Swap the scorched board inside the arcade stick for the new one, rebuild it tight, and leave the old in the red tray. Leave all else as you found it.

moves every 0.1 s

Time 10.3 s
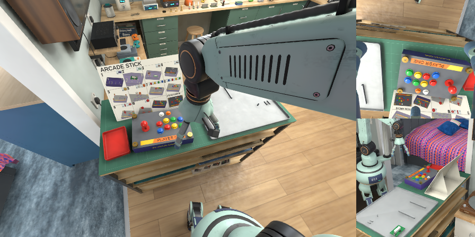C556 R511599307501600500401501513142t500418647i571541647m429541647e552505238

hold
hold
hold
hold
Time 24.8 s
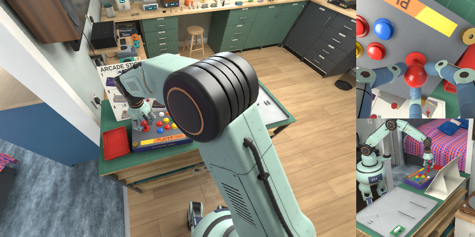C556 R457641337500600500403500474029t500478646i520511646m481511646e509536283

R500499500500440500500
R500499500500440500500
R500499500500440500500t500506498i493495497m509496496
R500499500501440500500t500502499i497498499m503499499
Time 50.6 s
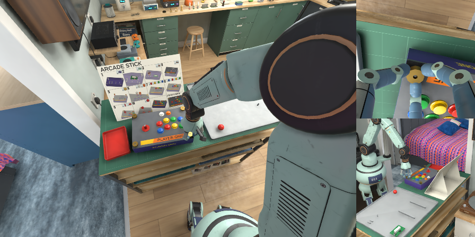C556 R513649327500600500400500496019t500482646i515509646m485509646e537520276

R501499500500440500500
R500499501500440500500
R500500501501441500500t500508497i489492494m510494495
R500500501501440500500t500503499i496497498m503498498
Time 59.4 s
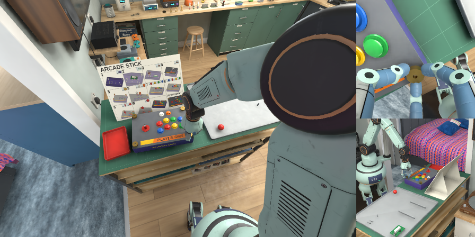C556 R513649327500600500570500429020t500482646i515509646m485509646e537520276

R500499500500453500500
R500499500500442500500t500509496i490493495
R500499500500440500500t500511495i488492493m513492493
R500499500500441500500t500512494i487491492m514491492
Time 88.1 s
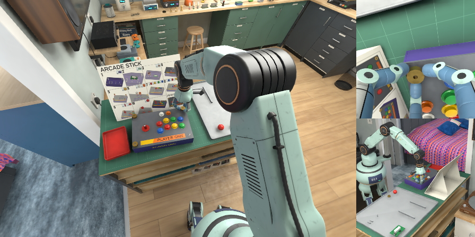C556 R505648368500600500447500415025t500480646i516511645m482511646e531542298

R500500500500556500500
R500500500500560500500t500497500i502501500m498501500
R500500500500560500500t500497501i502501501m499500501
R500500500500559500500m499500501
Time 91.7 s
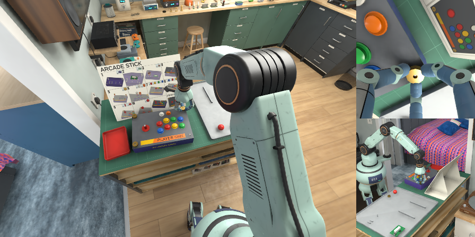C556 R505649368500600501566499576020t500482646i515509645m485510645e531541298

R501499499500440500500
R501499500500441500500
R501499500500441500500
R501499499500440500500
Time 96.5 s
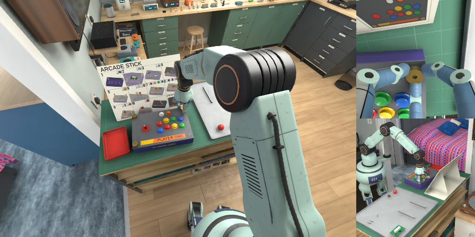C556 R505649368500600500597500474020t500482646i515508645m485509645e531542298

R500499499500440500500
R500499500500440500500m512492493
R501499499500440500500
R501498499500440500500
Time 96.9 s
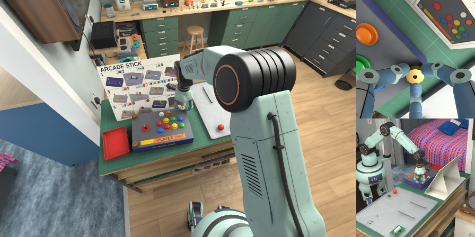C556 R505649368500600500581500559020t500482646i516508645m485509645e531541298

R501499499500440500500
R501499499500440500500
R501498499500440500500
R501499499500440500500
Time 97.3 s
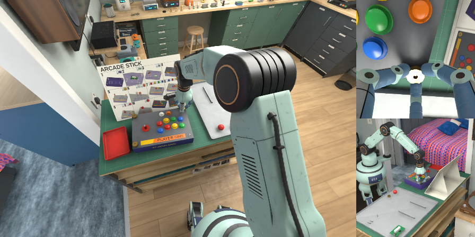C556 R505649368500600500504500600020t500482646i516509645m485509645e531541298

R502499500500441500500
R502498500500440500500
R502499500500440500500
R502499500500441500500
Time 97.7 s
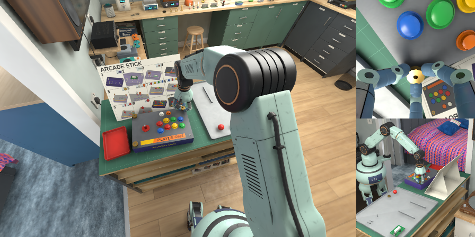C556 R505649368500600500424500565019t500482645i516509645m485510645e531541298

R501498500500440500500
R501499500501440500500
R501499500501440500500
R501498500500440500500
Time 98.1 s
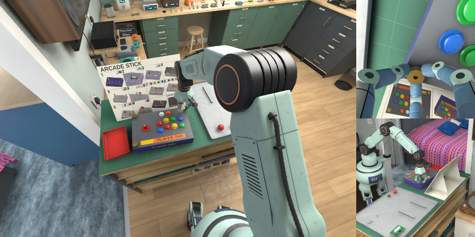C556 R505649368500600500402500482020t500483645i515509645m485510646e531541298

R501499501500441499500t500510495i487492493m513490492
R501499500501440500500t500508497i490494495m510492495
R501498500501440500500t500503499i497498498m504497498
R501499501500448500500t500499500i501500500m499501500
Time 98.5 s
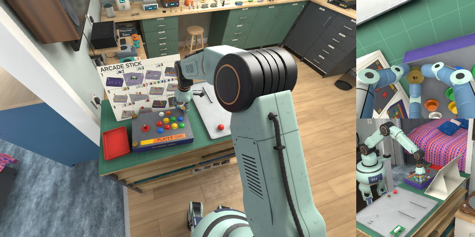C556 R505648368500600500451500413021t500482646i515509645m483509646e531541298

R500499501500490500500t500497499i504501500m498502499
R500499500500534500500t500496499i504502500m498502499
R500500499500555500500t500497500
R500501499500559500500m499501500
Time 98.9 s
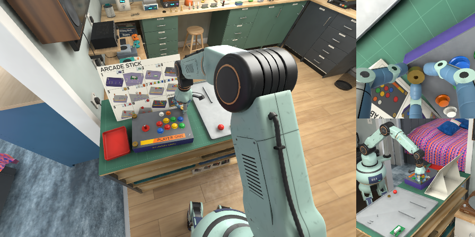C556 R505648368500600500417500445028t500478645i519511645m481512645e531541298

R500500500500560500500
R500500500499561500500t500499501i501500501m499501501
R500500500499560500500t500498501i502501501m498501501
R500500500500559500500t500497501i502501501
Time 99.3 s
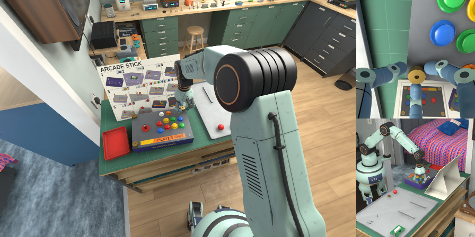C556 R505648368500600500405500531031t500477646i520512646m480513646e531541298

R500500500500560500500
R500500500500560500500
R500500500500560500500i501500500m499500500
R500500500500560500500
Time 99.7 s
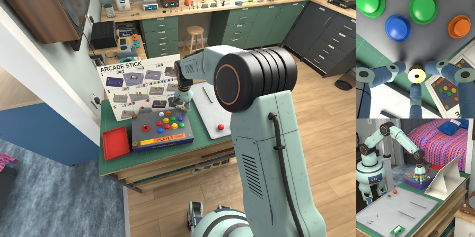C556 R505648368500600500465500594034t500475647i521512646m479513646e531541298

R500500500500560500500
R500500500500560500500
R500500500500560500500
R500500500500559500500
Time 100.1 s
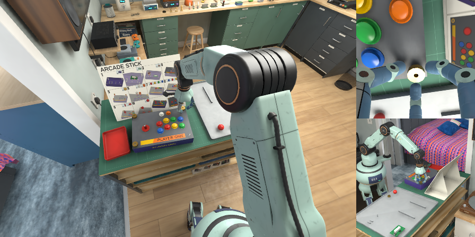C556 R505648368501600500551500586034t500475647i522512646m478513646e530541298

R500500500500559500500
R500500500500560500500
R500500500500560500500
R500500500500560500500
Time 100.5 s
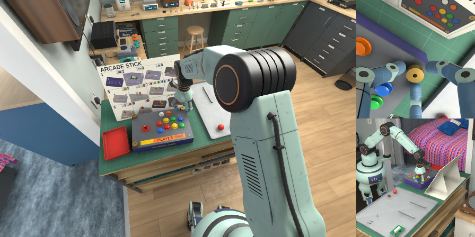C556 R505648368501600500599499514034t500475647i522512646m478513646e530541298

R500500500500560500500
R500500500500560500500t500505500i496498500m504498500
R500500500500559500500
R500500500500556500500t500505500m504498500
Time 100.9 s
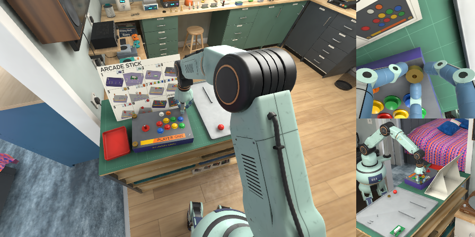C556 R505648368500600500573500432027t500479647i519511646m481511646e531541298

R500500500500536500500t500505500i496498500m504498500
Rt500501500i496498500m504498500
Rt500504498i497498498m503498498
Rt500508496i493496496m508494495
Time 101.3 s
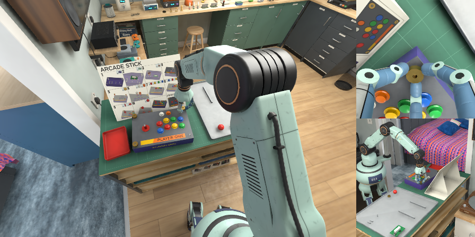C556 R505648368500600500557500418022t500480647i516509646m483510646e531541298

R501500500500496500500t500512494i488493493m513491492
R501500500500475500500t500513494i488493493m513491492
R501499500500453500500
R500499500500442500500m514493493
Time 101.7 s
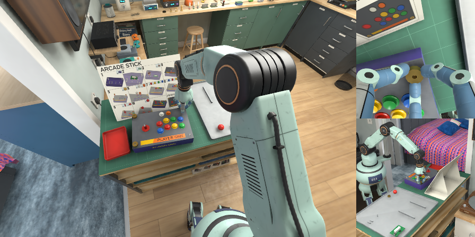C556 R505648368500600500588500452020t500481646i513509645m484509645e531542298

R500499500501440500500
R500499499501440500500
R500499499500441500500i491492494
R501499500500440500500
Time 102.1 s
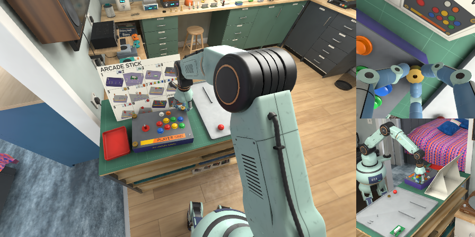C556 R505648368500600500592500539020t500482646i515509645m485509645e531541298

R501499500500440500500
R501499499500440500500
R501499499500440500500
R501499500500440500500i488492493m512492493
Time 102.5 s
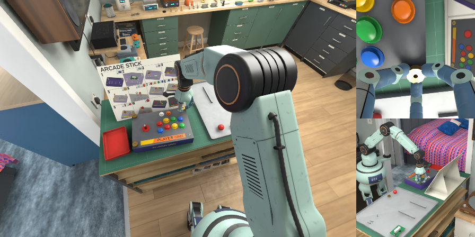C556 R505648368500600500527500596020t500482646i516509645m486510645e531541298

R501499500500440500500
R501499499500440500500
R501499499500440500500
R501499500500441500500
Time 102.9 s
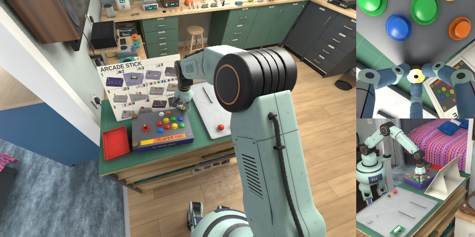C556 R505648368500600500442500581020t500483646i515510645m485510645e531541298

R501499500500441500500
R501499499501441500500
R501499499501440500500i488490493m512490493
R501499500500440500500
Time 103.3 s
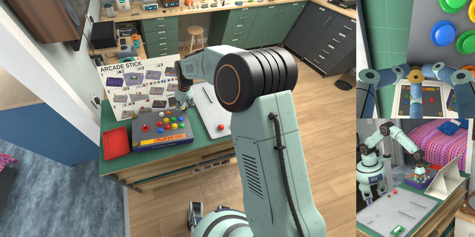C556 R505648368500600500400500506020t500483646i515510645m484510645e531541298

R501499500500440499500
R501499500500440500500
R501498500500441500500
R501498500500441500500i490489494
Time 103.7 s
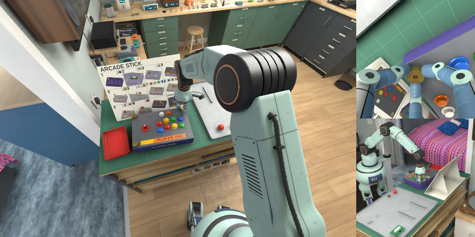C556 R505648368500600500433500426020t500483646i514510645m484510645e531541298

R501498500501440500500
R501498500500440500500
R501498500500445500500
R501499500500465500500m514492493
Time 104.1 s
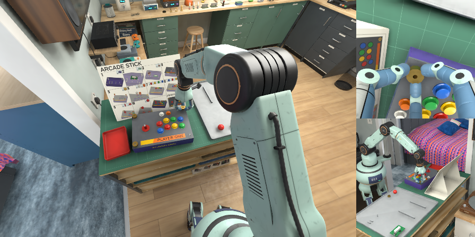C556 R505647368500600500509500400020t500482646i515509645m484509645e531541298

R501500500500487500500
hold
hold
R501497500
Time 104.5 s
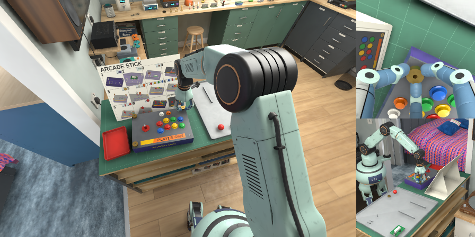C556 R505647368500600500514500401020t500482646i515508645m485510645e531541298

R501494500
R501491500
R502489500500504500500
R510491498500523500500t500508496i494494496m507494496
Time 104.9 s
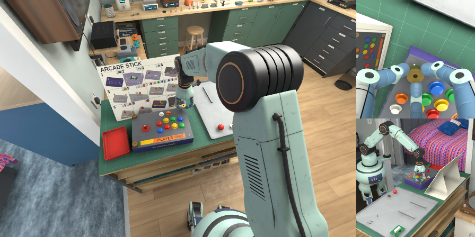C556 R506643368500600500508500400020t500482646i516508645m486510645e531540297

R521493495500542500500
R535497493500551500500t500509496i492494496
R545500491500553500500t500511495i490493495m509493495
R550503489500554500500t500512495i488493494m510492494
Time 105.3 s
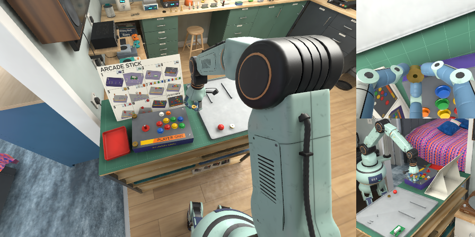C556 R522643364500600500437500422020t500481646i516508645m485509645e538534294

R551505489499554499500t500513494i488492493m511491493
R551506490499553499500
R551507490500552500500
R552507489500553500500
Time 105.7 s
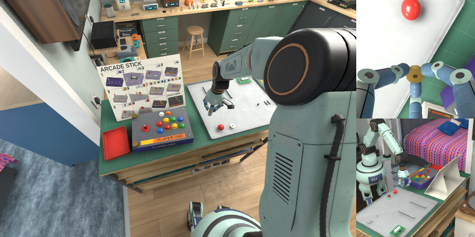C556 R544646360499600500400500491020t500482646i515508645m485509645e548531291

R551507489499553499500
R551506490499552499500
R551506490500553500500
R552507489500553500500
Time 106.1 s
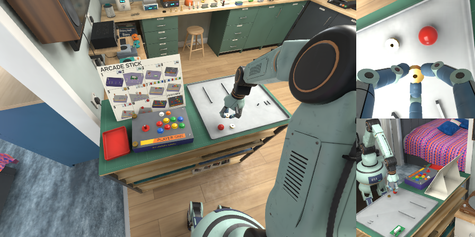C556 R567648355499600500424499565019t500482646i515508645m485509645e558530290

R551508489500553499500
R547514490499553499500
R542520491499553500500
R526525495500552500500
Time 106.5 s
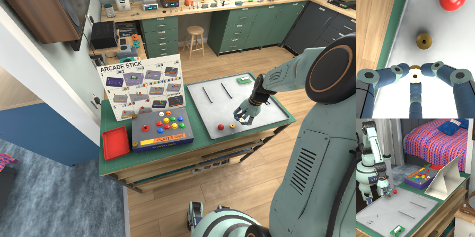C556 R586655351499600500494500600019t500482646i515508645m485509645e567532291

R511526498500549499500
R502520499500531499500
R500511500t500510496i491494496m508494496
R499504500t500503499i497498499m503498499
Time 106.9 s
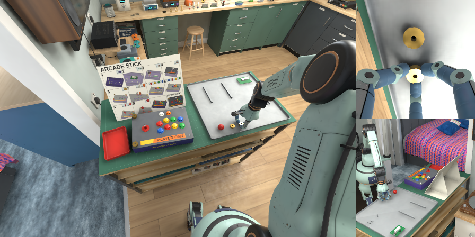C556 R587663351500600500531500595020t500481646i516508645m485509645e570537295

R499501500500500500500t500499500i501500500m499500500
Rt500497500i503501500m497501500
R500500500t500496500i504502500m497502500
hold
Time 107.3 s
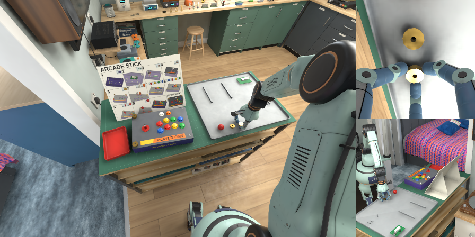C556 R587663351500600500531500595027t500477647i519510645m482511646e570537295

Rt500498500m498501500
Rt500498500i502502501m498501501
Rm497501501
hold
Ri501501500
Ri501501500
hold
R500499500
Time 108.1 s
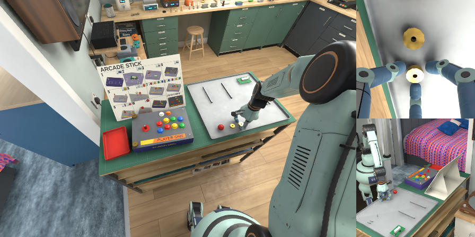C556 R587663351500600500531500595034t500475647i522512646m479512647e570537295

R500493500500501500500
R499485500500502500500
R492476500500504500500
R483471500500505500500
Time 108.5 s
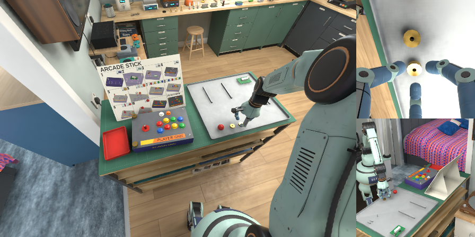C556 R585655351500600500535500594034t500475647i522512646m479512647e568534292

R465475501500505500500
R448484502500505500500
R440489502500505500500
R440491502500505500500
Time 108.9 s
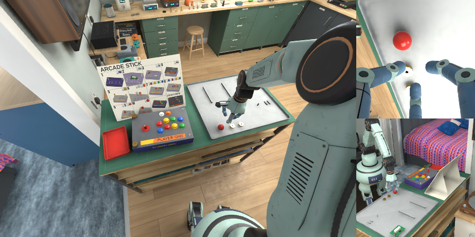C556 R563648352501600500542499591034t500475647i522512646m479512647e558528288

R440491502500505501500
R439492502499505501500
R440492502499505501500
R439492502500505501500
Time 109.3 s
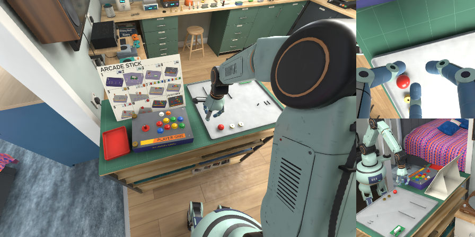C556 R537644352501600500549500587034t500475647i522512646m479512647e547526287

R440492502500505501500
R440494502500505501500
R439497502500505501500
R439498502500506501500
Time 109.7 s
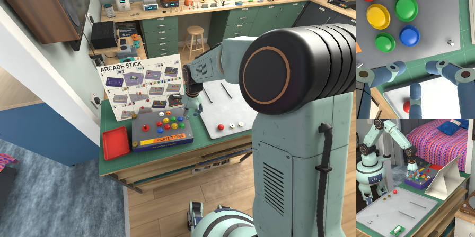C556 R510642353501600500556500583034t500475647i522512646m479512647e536528287

R439498502500506501500
R439498502500505500500
R439499501500505500500
R440499501500505501500
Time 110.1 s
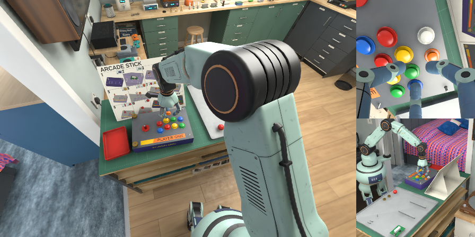C556 R484641354501600500562499578034t500475647i522512646m479512647e523534289

R440499502500505501500
R439499502500505501500
R439499502501505501500
R441499501501505501500
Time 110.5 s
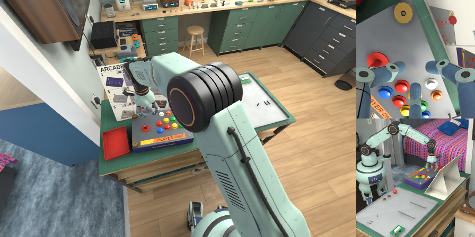C556 R457641355501600500568499573034t500475647i522512646m479512647e509545291

R449499501500505501500
R459500501500504501500
R471500501500504500500
R481500501500503500500
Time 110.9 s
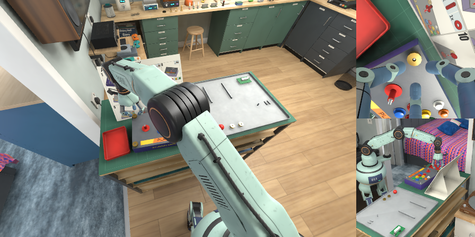C556 R441640355501600500573499568034t500475647i522512646m479512647e498558293

R490500500
hold
hold
hold
